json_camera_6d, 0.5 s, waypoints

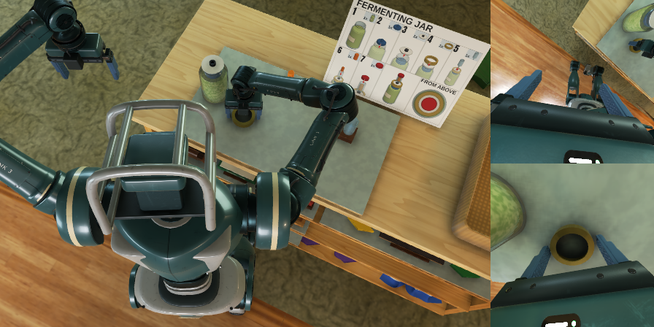R -5 -161 1436, -1 38 92, 100 5 -1, 88. L -369 -215 1036, 0 39 92, 100 2 0, 110. Base. Camera 1292, 0 -39 -92
{"right": {"position": [-0.005, -0.161, 1.436], "rotation": [0.045, -0.923, 0.382, 0.999, 0.046, -0.008], "gripper": 0.088}, "left": {"position": [-0.369, -0.215, 1.036], "rotation": [0.015, -0.923, 0.386, 1.000, 0.016, -0.002], "gripper": 0.110}, "base": [0.000, 0.000, 0.000]}

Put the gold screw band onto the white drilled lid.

{"right": {"position": [-0.006, -0.160, 1.439], "rotation": [0.045, -0.924, 0.380, 0.999, 0.046, -0.007], "gripper": 0.066}, "left": {"position": [-0.369, -0.214, 1.036], "rotation": [0.015, -0.923, 0.386, 1.000, 0.016, -0.002], "gripper": 0.110}, "base": [0.000, 0.000, 0.000]}
